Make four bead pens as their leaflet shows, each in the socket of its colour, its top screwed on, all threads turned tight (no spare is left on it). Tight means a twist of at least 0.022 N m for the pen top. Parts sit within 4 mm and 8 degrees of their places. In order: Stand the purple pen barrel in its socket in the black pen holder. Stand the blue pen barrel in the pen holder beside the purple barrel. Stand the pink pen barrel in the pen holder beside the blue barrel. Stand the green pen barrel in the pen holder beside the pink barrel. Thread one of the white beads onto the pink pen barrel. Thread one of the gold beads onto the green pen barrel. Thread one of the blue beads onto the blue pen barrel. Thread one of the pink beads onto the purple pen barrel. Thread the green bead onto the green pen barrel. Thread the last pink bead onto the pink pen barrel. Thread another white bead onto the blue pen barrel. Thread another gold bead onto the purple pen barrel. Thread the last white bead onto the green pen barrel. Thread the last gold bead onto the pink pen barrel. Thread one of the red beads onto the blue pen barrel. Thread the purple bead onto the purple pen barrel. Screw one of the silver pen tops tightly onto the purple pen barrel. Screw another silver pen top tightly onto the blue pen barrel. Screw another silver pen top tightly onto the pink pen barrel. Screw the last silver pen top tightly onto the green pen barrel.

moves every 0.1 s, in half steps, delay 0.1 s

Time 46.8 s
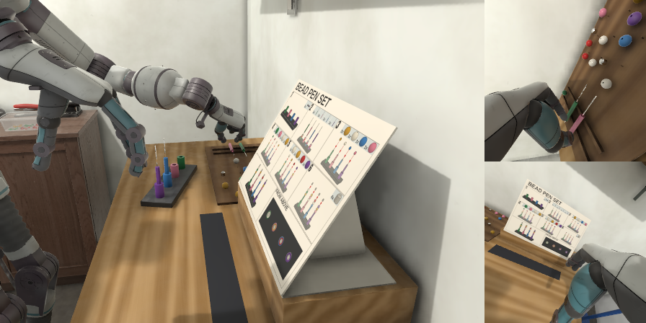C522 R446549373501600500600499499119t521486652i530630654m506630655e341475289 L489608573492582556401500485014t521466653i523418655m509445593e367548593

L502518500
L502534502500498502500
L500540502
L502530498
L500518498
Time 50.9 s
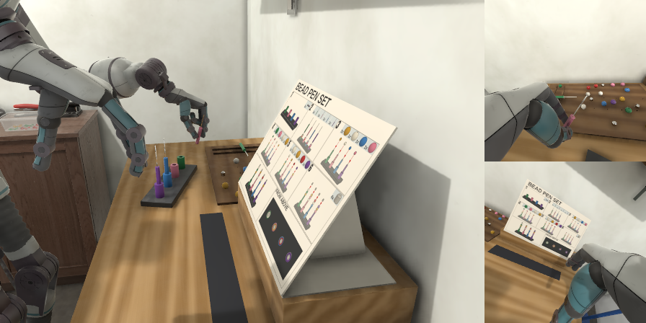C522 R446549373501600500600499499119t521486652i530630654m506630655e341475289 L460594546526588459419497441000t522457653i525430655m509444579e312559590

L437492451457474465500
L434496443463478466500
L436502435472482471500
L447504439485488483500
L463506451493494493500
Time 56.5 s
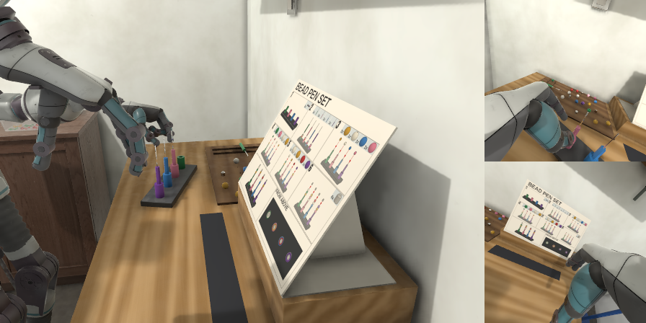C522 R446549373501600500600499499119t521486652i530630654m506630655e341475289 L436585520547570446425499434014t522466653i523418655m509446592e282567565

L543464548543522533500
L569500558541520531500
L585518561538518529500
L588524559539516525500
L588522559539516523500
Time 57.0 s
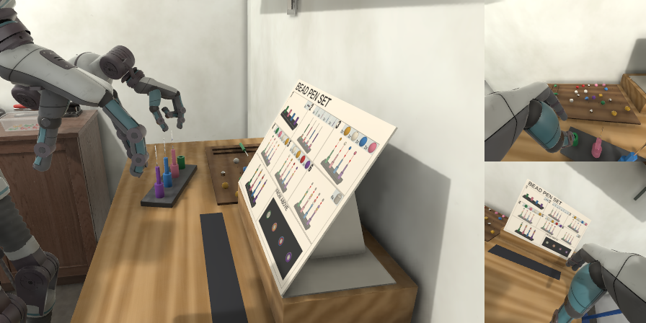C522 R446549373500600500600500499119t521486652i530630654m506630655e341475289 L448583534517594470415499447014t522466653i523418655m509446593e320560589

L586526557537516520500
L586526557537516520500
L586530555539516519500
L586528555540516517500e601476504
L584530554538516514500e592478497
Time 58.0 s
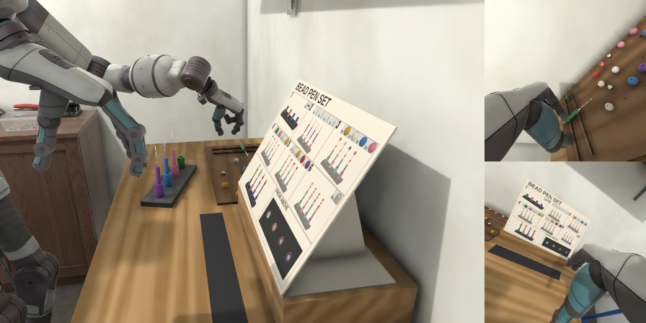C522 R446549373501600500600499499119t521486652i530630654m506630655e341475289 L492599567488591540404498474014t522466653i523418655m509446593e371550589

L553544533528512503500
L528548517516508501500
L510534504
L502514498
hold
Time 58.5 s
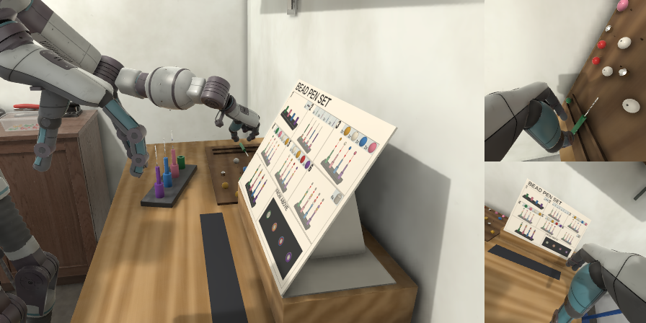C522 R446549373501600500600499499119t521486652i530630654m506630655e341475289 L502608574488582556402499480014t522466653i523418655m509446593e377550584

hold
hold
hold
L498516500500500498500
L498532502500498498500
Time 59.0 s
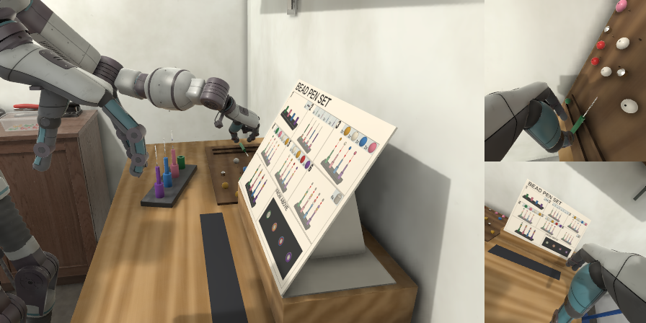C522 R446549373501600500600499499119t521486652i530630654m506630655e341475289 L502609574489582556402500481014t522466653i523418655m509446593e376551584

L498540502
L502528500
L500518498
hold
hold
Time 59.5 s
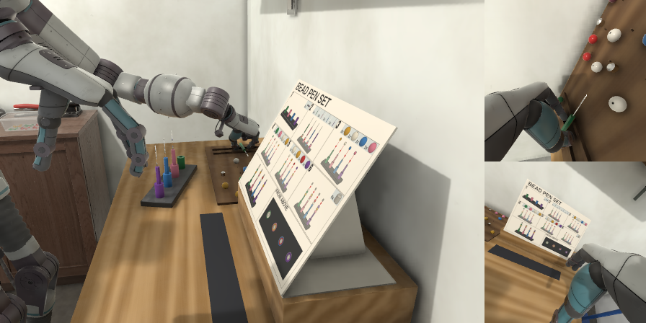C522 R446549373501600500600499499119t521486652i530630654m506630655e341475289 L501615574489582556402500480014t522466653i523418655m509446593e376553582

hold
Lt500497500i501503500
Lt500495500i501505500
hold
Lt499496500i500505500
Lt499496500i500505500
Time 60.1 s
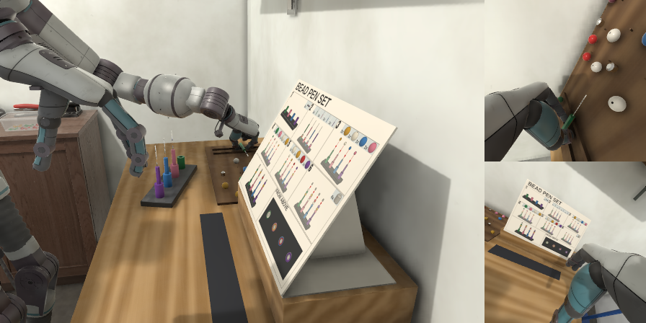C522 R446549373501600500600499499119t521486652i530630654m506630655e341475289 L501615574489582556402500480007t522461653i524423655m509446593e376553582

Lt500496500i500505500
Lt500496500i500505500
Lt500496500i500505500
Lt500499499i500502499
Lt501494498i501506498m500500498
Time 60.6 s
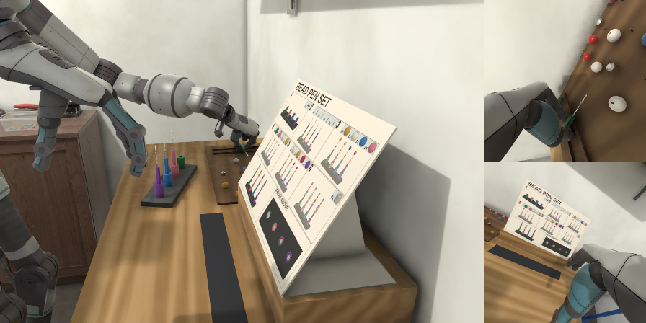C522 R446549373501600500600499499119t521486652i530630654m506630655e341475289 L501615574489582556402500480001t521458654i524428655m509446593e376553582

Lt502490497i502510497m500501496
Lt501488496i502511496
Lt501488497i502511496m500500496
Lm500500496
Lt501492498i501507498m500500496
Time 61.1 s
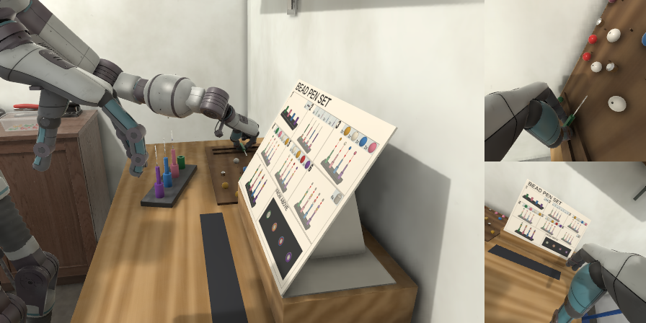C522 R446549373501600500600499499119t521486652i530630654m506630655e341475289 L501615574489582556402500480000t521457653i525429654m509446587e376553582

Lt500495499i500504499m500500496
Lm500500496
L500484500m500499497e502492511
L498454500498500500500e501484520
L485432495484494497500t501494498m500499499e487484530
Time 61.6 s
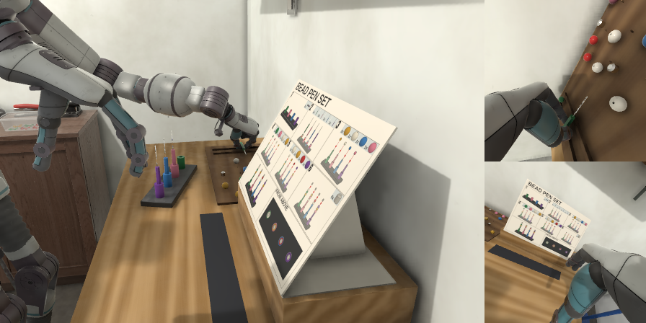C522 R446549373501600500600499499119t521486652i530630654m506630655e341475289 L501611574489582555402500480000t521457653i524429655m509446582e376551584

L462432488463484492500e462490536
L440452482447478489500t501493498i501507498m500499499
L432466481439476486500t501492498i501508498m500499498
L431476478438474484500t501491497i502509497
L429482478440474480500t501489497i502510497
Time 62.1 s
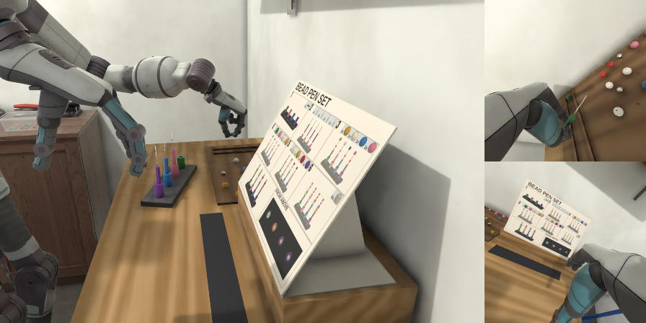C522 R446549373501600500600499499119t521486652i530630654m506630655e341475289 L487599567493599513407498463000t522457653i524429655m509444580e359551593

L429484478441474476500t501488496i502511496m500500499
L427484478441474474500i501510497
L427484478442474472500
L427488476444476471500
L425490475446476469500
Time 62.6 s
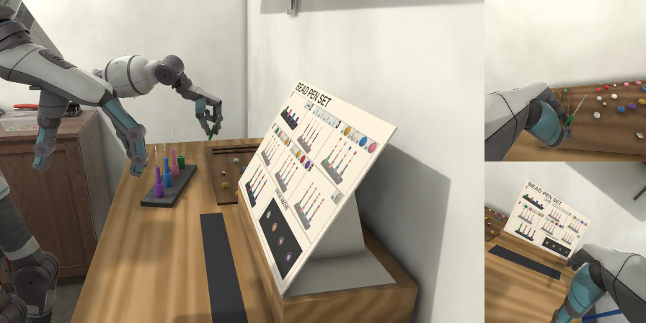C522 R446549373501600500600499499119t521486652i530630654m506630655e341475289 L470594559519591464417495445000t521456653i524429655m509444579e326558593

L425490474447474465500
L420494467451474464500
L412498457457478467500
L414502453468482472500
L430504456481488483500
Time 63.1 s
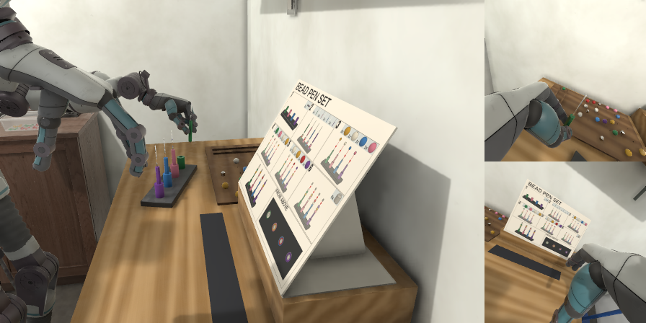C522 R446549373501600500600499499119t521486652i530630654m506630655e341475289 L451591549551562441428493431000t521456653i524429655m509444579e289567569

L455506464
L481506483496500497500t501491498i501509497
Lt501492498i501508497
Lt501495499i501504499
Lm500500501
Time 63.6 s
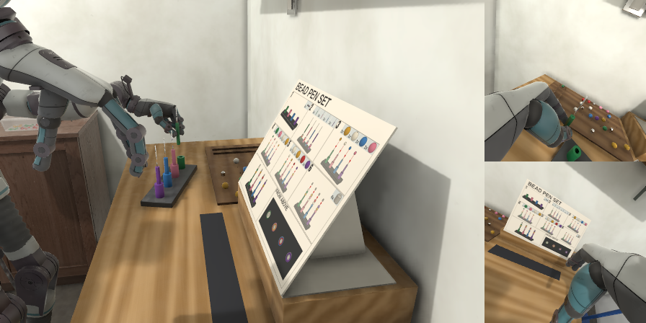C522 R446549373501600500600499499119t521486652i530630654m506630655e341475289 L445591545555558439429493430000t522457653i524429655m509444579e282568563

Lm500501502
hold
L498500498
hold
hold
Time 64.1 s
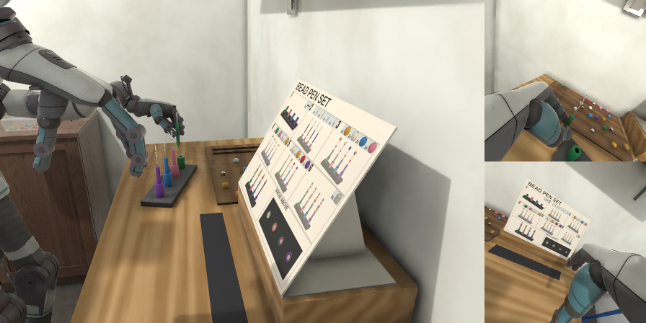C522 R446549373501600500600499499119t521486652i530630654m506630655e341475289 L445591544554558439429493430000t522457653i525429655m509445581e281567563

hold
L506500477
L514498454502502498500e514522466
L518498438505502497500i501506498m500500501e518528454
L516500438i501505498e518526454
L512508451502502498500e514520462
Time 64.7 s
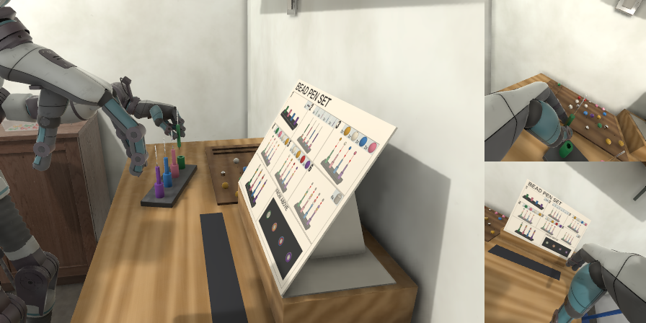C522 R446549373501600500600499499119t521486652i530630654m506630655e341475289 L447591535555558440428496431000t522457653i525429655m509445581e284573554

L509514471i500504499e508512473
L504520488e502506486
L500520498e499502494
L498520500e498500500
L500514500e498500500
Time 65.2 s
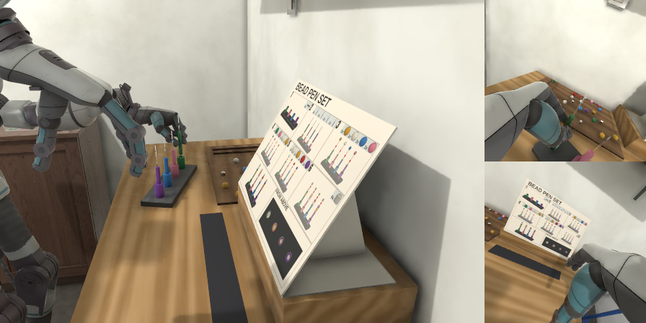C522 R446549373501600500600499499119t521486652i530630654m506630655e341475289 L449595529555558440428496431000t522457653i524429655m509445582e285574550

L500516500e498500498
L500512500e500500498
Le500500498
L498506500
hold
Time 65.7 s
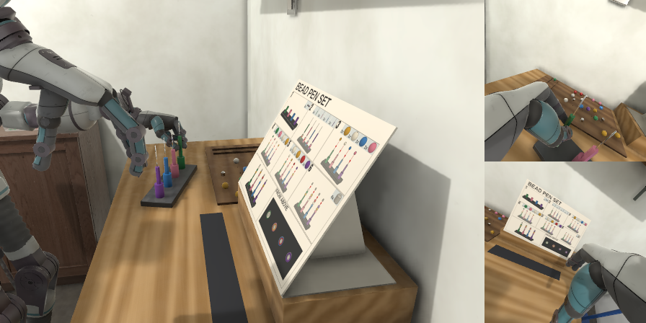C522 R446549373500600500600500499119t521486652i530630654m506630655e341475289 L449598529554558440428496431000t522457653i524429655m509445582e285574550

hold
hold
hold
L500500502
L502500502
hold
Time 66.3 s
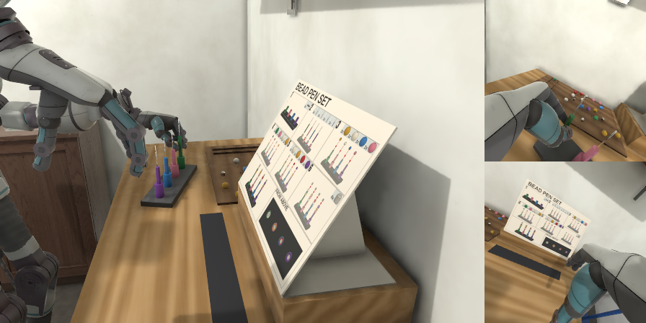C522 R446549373501600500600499499119t521486652i530630654m506630655e341475289 L449598529555558440428496431000t522457653i524429655m509445582e285574550

hold
hold
L500510500
L500520500
L500524500
L500522500
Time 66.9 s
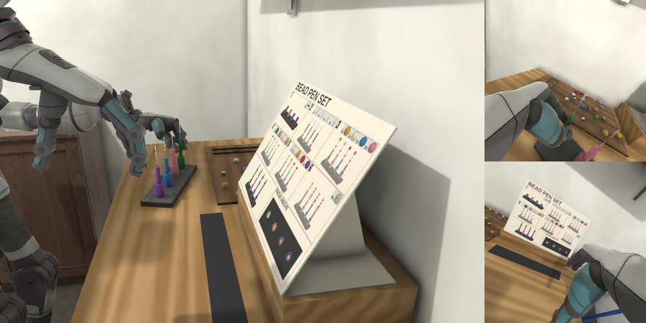C522 R446549373501600500600499499119t521486652i530630654m506630655e341475289 L449601529555558440428496431000t522457653i524429655m509445582e285574550

L500514500
hold
hold
L500500500502500500500t500496499i501504499
Lt500499500i500501500
Lt500501500i500499500
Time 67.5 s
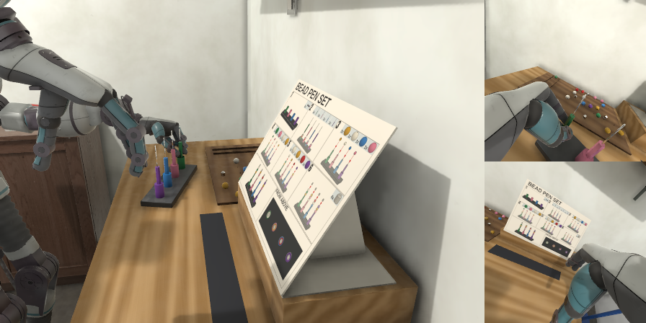C522 R446549373501600500600499499119t521486652i530630654m506630655e341475289 L449603529554559440428497431000t522457653i524429655m509445582e285575549

L502500500498498502500
Lt500501500i500499500
L500500500500500500500
Lt500503500i499497500
Lt500507500i499493500m500500503
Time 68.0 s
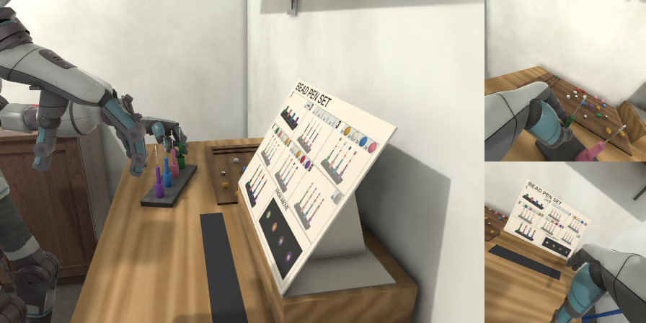C522 R446549373501600500600499499119t521486652i530630654m506630655e341475289 L449603529555559440428496431003t522459654i524427655m509445582e285575549

Lt500508500i499491500m500501506
Lt500505500m500501506
Lm500500506
Lm500501504
L497496504t500499500m500500503
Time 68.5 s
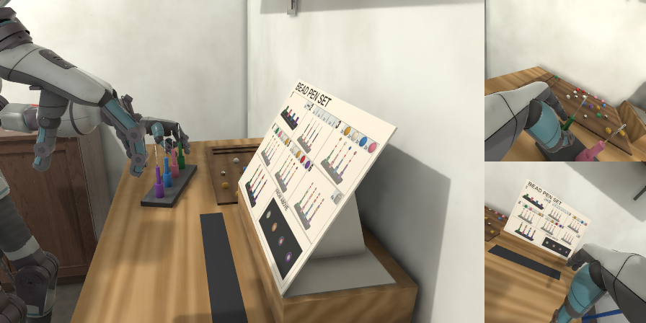C522 R446549373501600500600499499119t521486652i530630654m506630655e341475289 L449603529554559440428496431014t521467654i523418655m509446590e285575549

L488480514t500502500i500498500m499499502
L473460528502502500500
L464440535506506503500e471458576
L460428536509512508500m500500501e478448596
L463414528516524513500e497446605
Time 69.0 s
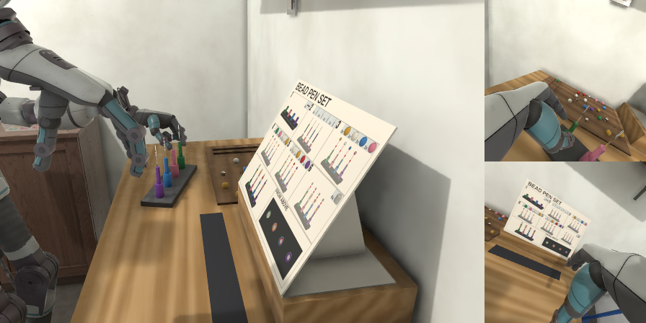C522 R446549373501600500600499499119t521486652i530630654m506630655e341475289 L443594535552561440426497433018t521468654i523416655m508445592e280567562

L472414520523534518500e525442620
L508438511531540521500e576456620
L549472510535542520500e622462619
L582504507536542518500e650466608
L598528506534538516500e658468587
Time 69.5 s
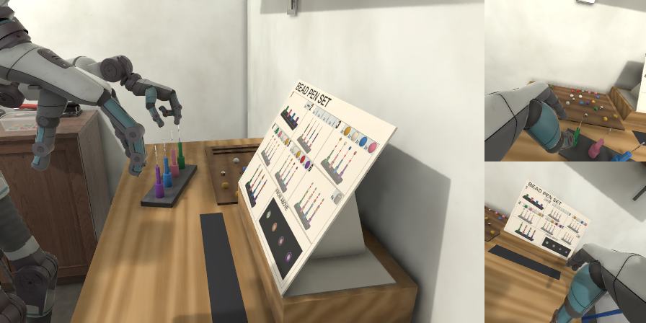C522 R446549372501600500600499499119t521486652i530630654m506630655e341475289 L443580539523581447409498458017t521468654i523416655m508446593e301557590

L604536507531536511500
L603538505531534507500
L601536504534534504500
L601536500534534502500
L601538502532534501500
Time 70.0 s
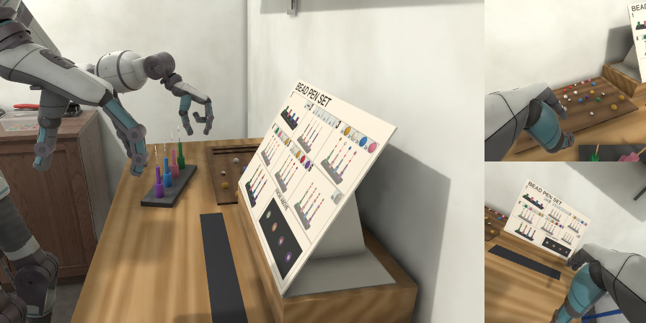C522 R446549373501600500600499499119t521486652i530630654m506630655e341475289 L468591541502595469401498489017t521468654i523416655m508446593e338551599

L601540500533534499500
L599542500531532495500
L591544499530530493500
L563548498521522495500
L535548500513512496500
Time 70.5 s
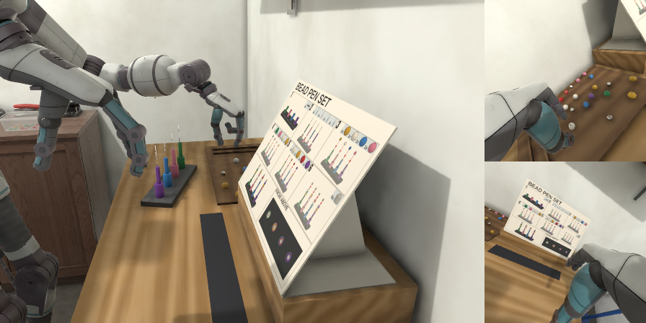C522 R446549373500600500600500499119t521486652i530630654m506630655e341475289 L493602543498600496401499517018t521468654i523416655m508446593e363550592

L512534500
hold
hold
hold
hold
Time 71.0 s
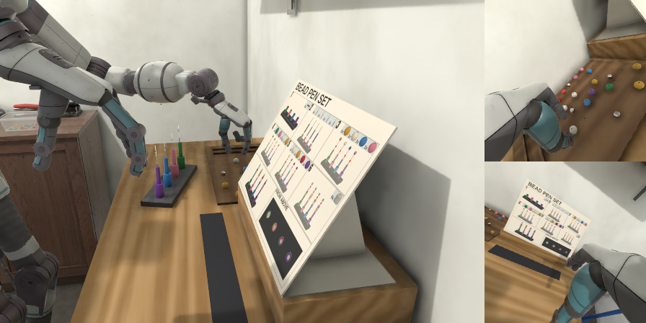C522 R446549373501600500600499499119t521486652i530630654m506630655e341475289 L495608543500600500402500520018t521468654i523416655m508446593e364551591

hold
Le503490509
L500500498e512468528
L502498500e518450541
Le519444542
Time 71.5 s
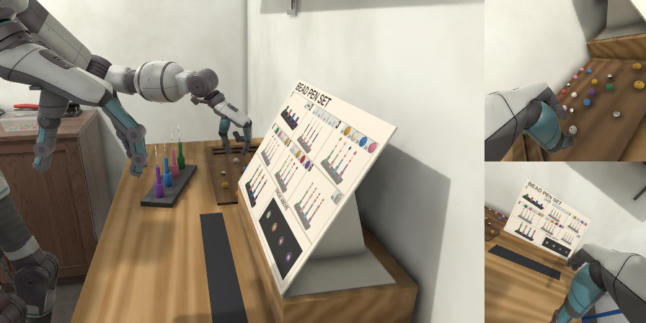C522 R446549373501600500600499499119t521486652i530630654m506630655e341475289 L496608543500600500402500520018t521468654i523416655m508446593e366546595

Le520444540
Le520444536
Le521446532
Le521446530
Le522448526
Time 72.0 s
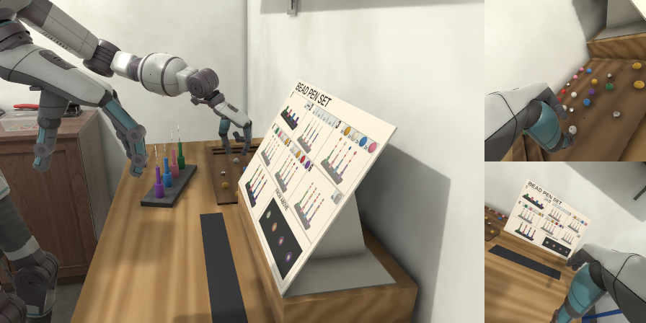C522 R446549373501600500600499499119t521486652i530630654m506630655e341475289 L496607543500600500402500520018t521468654i523416655m508446593e372532604

Le523450522
Le523450520
Le522452516
Le522454514
Le522452512
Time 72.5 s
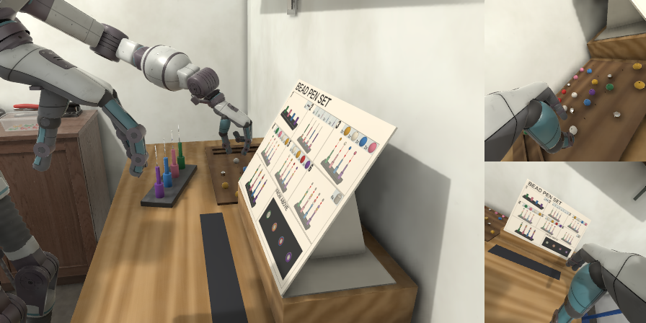C522 R446549373501600500600499499119t521486652i530630654m506630655e341475289 L495608543500600500402500520018t521468654i523416655m508446593e378519609

Le521458509
hold
hold
hold
hold
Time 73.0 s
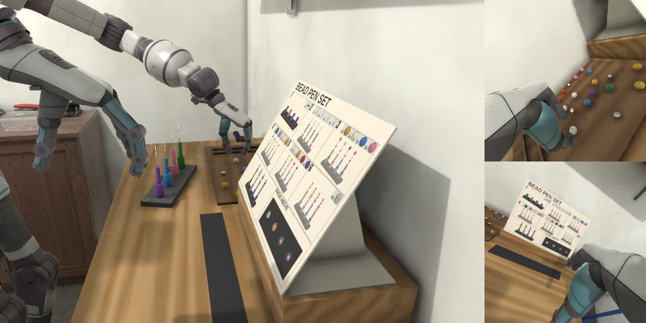C522 R446549373501600500600499499119t521486652i530630654m506630655e341475289 L496608543499600500402499520018t521468654i523416655m508446593e381514610

L500516500
L498532498498502500500
L498538498
L500528500
L500516500
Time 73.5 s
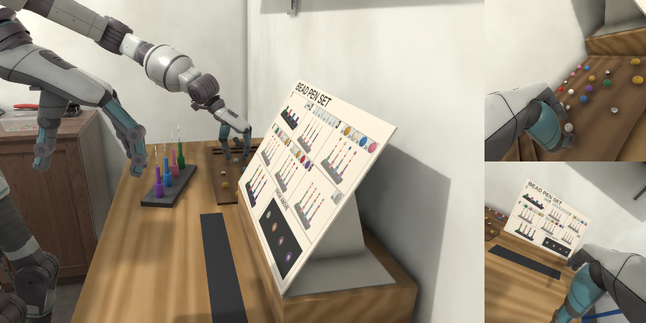C522 R446549373501600500600499499119t521486652i530630654m506630655e341475289 L495614543499600499402500521018t521468654i523416655m508446593e381517608

hold
hold
hold
Lt500497500i500503500
Lt500494500i500507500
Lt500494500
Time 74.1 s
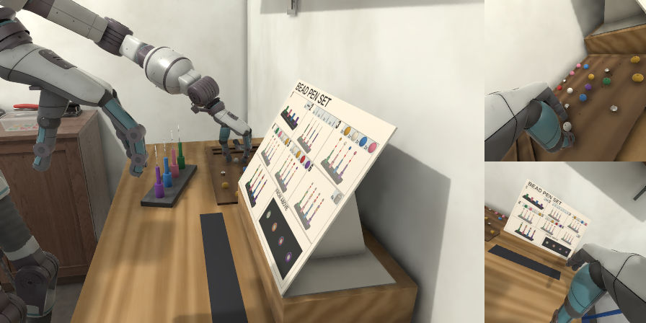C522 R446549373501600500600499499119t521486652i530630654m506630655e341475289 L495615543500600499402500521013t521466654i523419655m508446593e381517608

Lt500495500i501507500
Lt500495500i501507500
Lt500495500i501507500
Lt500499499i500503499
Lt501495498i501505498m500500498
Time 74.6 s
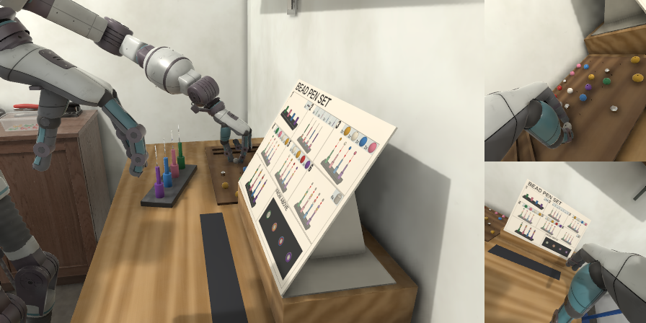C522 R446549373501600500600499499119t521486652i530630654m506630655e341475289 L495615543500600499402500521005t521461654i524426656m508446593e381517608

Lt501493498i501506498m500501496
Li501506498
Lm500500496
Lm500500496
Lm500500496
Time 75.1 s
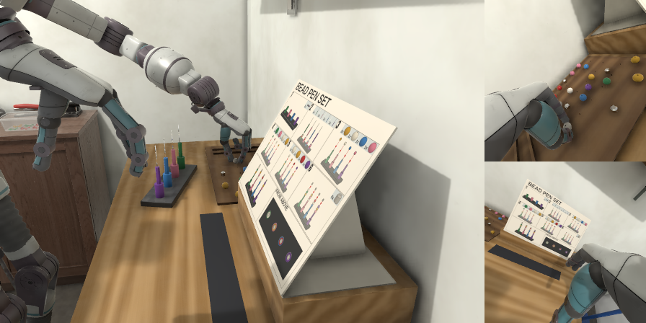C522 R446549373501600500600499499119t521486652i530630654m506630655e341475289 L495615543500600499402500521004t521461653i524427655m508446587e381517608

L500496500t501493498m500500496
L500472500e500482510
L494442497m500500497e497468518
L474426484500504500500
L453426466500508500500m500499498
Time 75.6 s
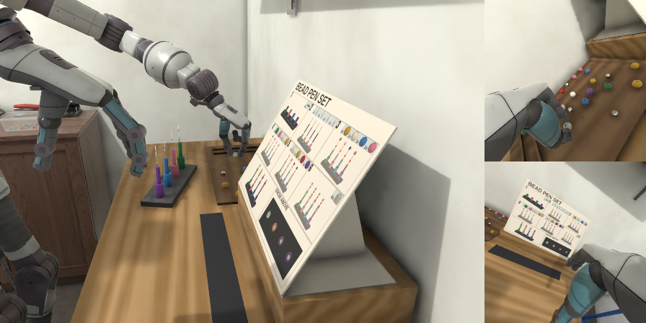C522 R446549373501600500600499499119t521486652i530630654m506630655e341475289 L493605541500600499402500522004t521460653i524427655m508446582e379512612

L433436454502512500500
L425440449500512500500
L422444447500512502500
L422444447500514502500
L422444447500514502500e481470519
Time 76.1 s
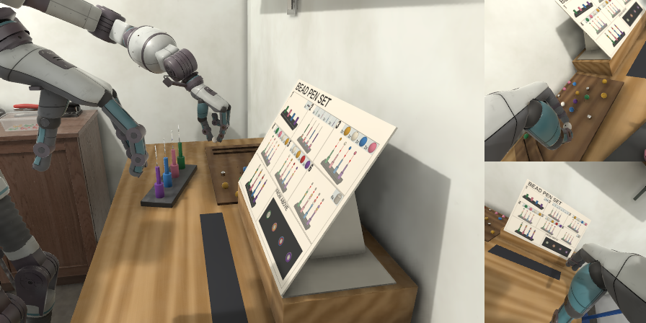C522 R446549373501600500600499499119t521486652i530630654m506630655e341475289 L474589529501600500405501532004t521460653i524427655m508445581e371505618

L422444447500514502500
L422444447499514504500
L422442445499514504500
L426446447500512502500
L431454452500512502500
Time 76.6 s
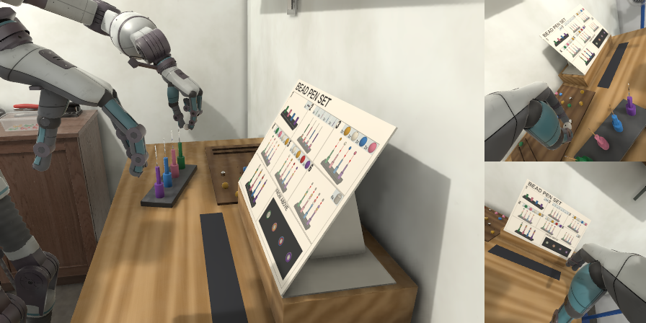C522 R446549373501600500600499499119t521486652i530630654m506630655e341475289 L454574515500600500410500543004t521460653i524427655m508445581e367500622

L453486468500508502500
L476514484500504502500
L493522493
L500508498
hold
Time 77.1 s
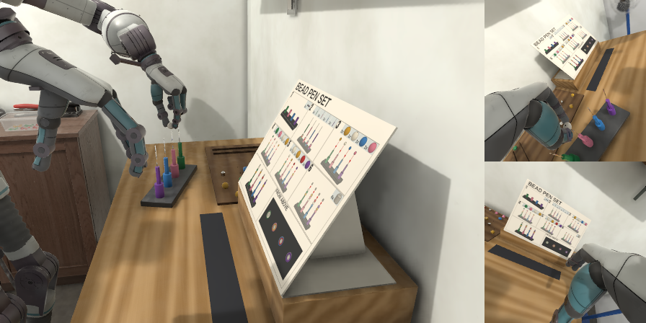C522 R446549373501600500600499499119t521486652i530630654m506630655e341475289 L448574510500600500411500546004t521460653i524427655m508445581e367500622

hold
L498506500
L500510500500502500500t502494499
L500514500
L500512502
